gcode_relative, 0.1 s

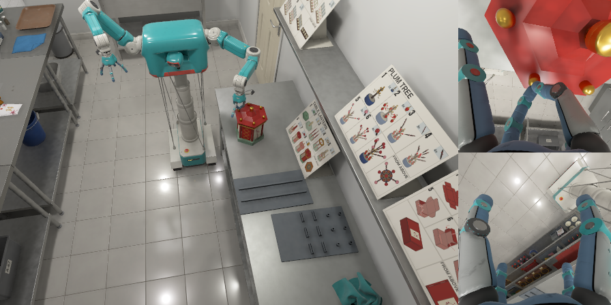R 292 -385 1284, 0 0 -100, 0 100 0, 126, tips 0 -73 123, 72 0 123, 0 72 123, -72 0 123. L 531 349 1090, 1 -1 -100, 60 80 0, 0, tips 0 4 122, 91 0 113, 0 -4 122, -94 0 111. Base. Camera 1845 52 2451, -58 10 -81, 17 98 0

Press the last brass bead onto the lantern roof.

T2 G91 G1 X-0.5 Y0.4 Z-3.1
T2 M100 (thumb) 0.0 -11.5 -13.2
T2 M100 (index) 1.2 0.0 -0.3
T2 M100 (middle) 0.0 13.2 -21.2
